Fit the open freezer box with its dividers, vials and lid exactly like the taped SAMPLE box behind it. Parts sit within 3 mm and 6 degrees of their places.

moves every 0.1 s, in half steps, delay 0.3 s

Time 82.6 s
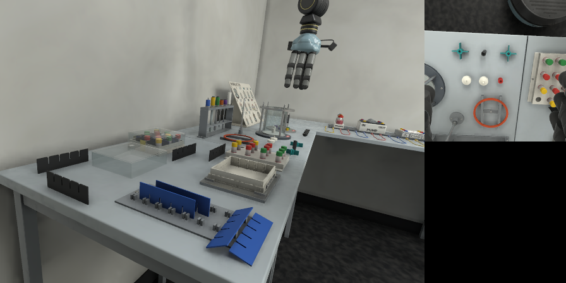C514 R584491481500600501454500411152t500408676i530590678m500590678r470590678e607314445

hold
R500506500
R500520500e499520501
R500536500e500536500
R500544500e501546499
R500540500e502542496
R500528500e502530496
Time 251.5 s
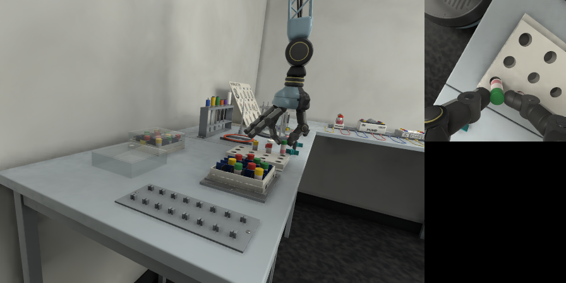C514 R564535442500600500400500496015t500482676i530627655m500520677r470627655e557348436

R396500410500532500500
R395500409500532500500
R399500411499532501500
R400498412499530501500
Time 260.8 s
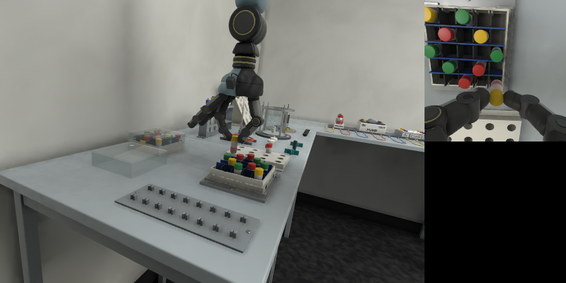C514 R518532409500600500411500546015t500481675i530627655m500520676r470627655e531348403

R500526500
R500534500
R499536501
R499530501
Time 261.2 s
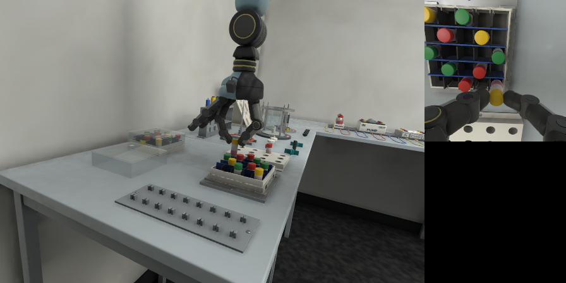C514 R519535408500600500411500546015t500481675i530627655m500520676r470627655e530352403

R500520500
R501512499
hold
hold
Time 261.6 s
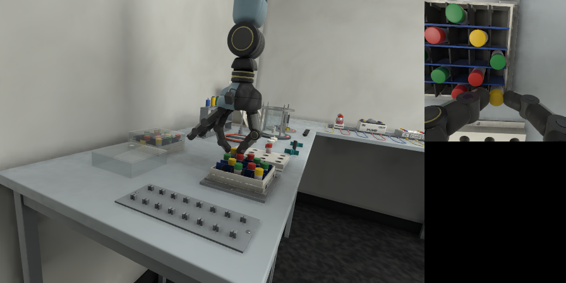C514 R518541409500600500411500546015t500481675i530627655m500520676r470627655e528357404

hold
Rt500496500m500502500
Rt500497499
hold
Rt500497499m500502499
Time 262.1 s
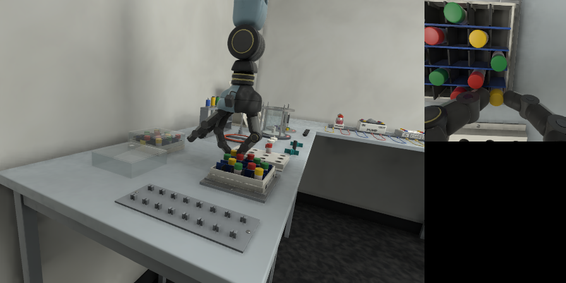C514 R518542408500600500411500546015t500481675i530627655m500520676r470627655e527358404

Rt500497501m500503501
Rm500505501
Rm500503501
Rt500499501m500502501
Rm500501501
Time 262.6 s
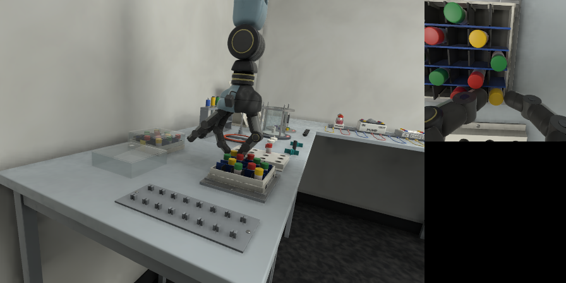C514 R518542408500600500411500546022t500477674i530627655m500522676r470627655e527358404

hold
Rm500501501
hold
hold
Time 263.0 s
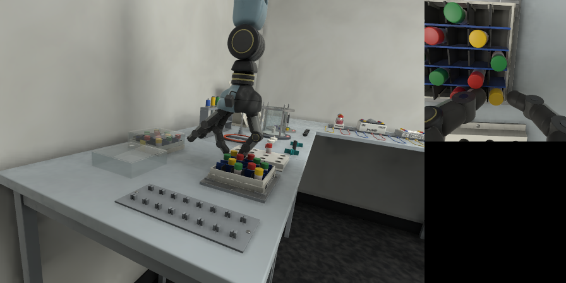C514 R518542409500600500411500546027t500475676i530627655m500526677r470627655e527358404

R507482507t500497500i500498502m500498500r500498502
R516466518
R541470546
R565488573t500499500
R580498592
R585500596
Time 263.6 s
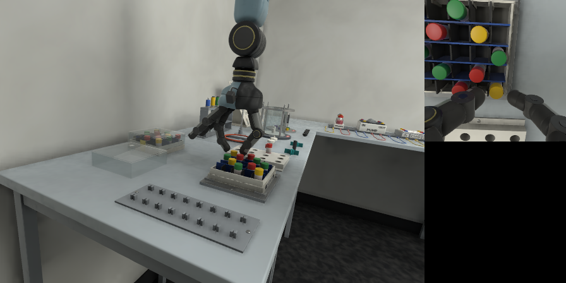C514 R520539410499600500411500546029t500474676i530626656m500526678r470626656e529355405

R587498594
R582500593500498500500
R576500588
R568502576
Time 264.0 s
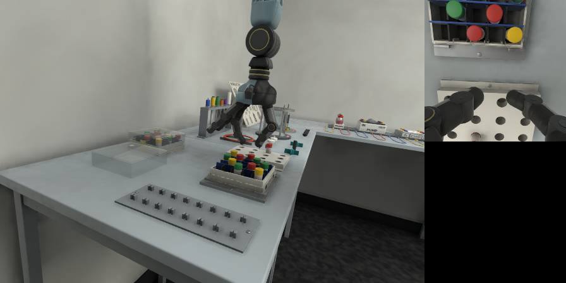C514 R534537427500600500411500546029t500473676i530625657m500525678r470625657e540353421

R549514555
R531530534
R515536516
R502530506
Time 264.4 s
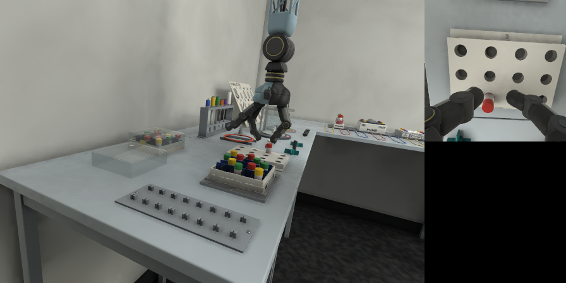C514 R550537444499600500410500545029t500473676i530625657m500525678r470625657e556353438

R501518499
hold
R500500500
hold
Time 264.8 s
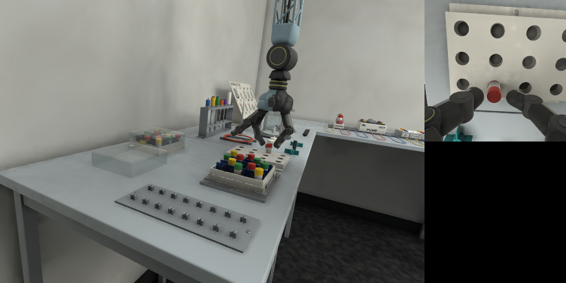C514 R554544449500600500411500545029t500473676i530625657m500525678r470625657e558359443

hold
Rt500506499i500501499m500495498r500502498
hold
Rt500506499
Rt500506499i500501499m500495498
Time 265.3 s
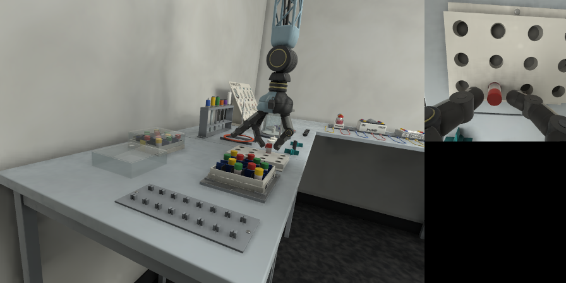C514 R554544449500600500411500545029t500473676i530625657m500525678r470625657e558360443

Rt500505499m500495498
Rt500505499
Rt500505500m500496499
Rm500495499
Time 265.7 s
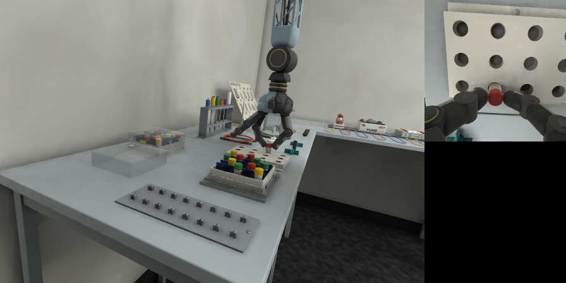C514 R554544449500600500411500545017t500479675i530626656m500519676r470627655e558360443

hold
Rm500495498
hold
hold
R500474500
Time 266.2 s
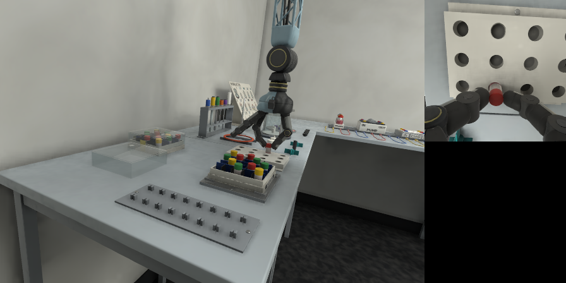C514 R554544449500600500411500545015t500481676i530626655m500519676r470627655e558360443

R497446497
R484422482
R468420458
R445444429
R430474407
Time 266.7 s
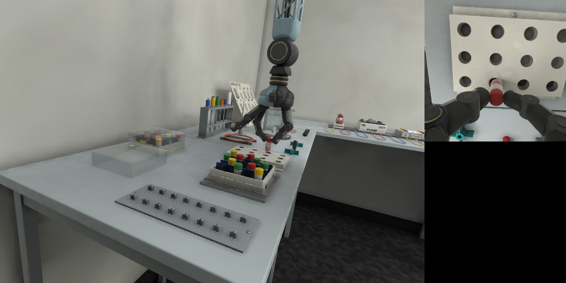C514 R553535448499600500411499545015t500481676i530626655m500520676r470627655e559351440

R423496395
R423500395
R423500395
R421500396
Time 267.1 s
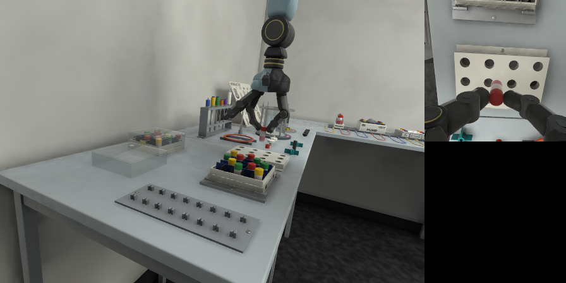C514 R542528434499600500411499545015t500481676i530626655m500520676r470627655e552344428

R421500396
R422500398
R426500402
R433500410
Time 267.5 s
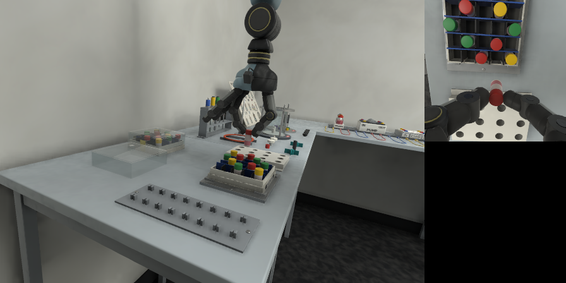C514 R526528412500600500411500545015t500481676i530626655m500519676r470627655e537344409

R443500424
R455504441
R472516466
R490526485
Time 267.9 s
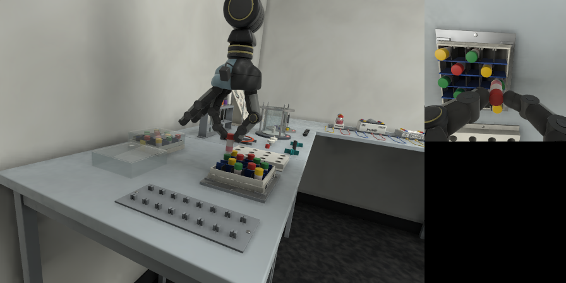C514 R512528393500600500411500545015t500481676i530626655m500519676r470627655e527344389

R499520499
hold
hold
hold
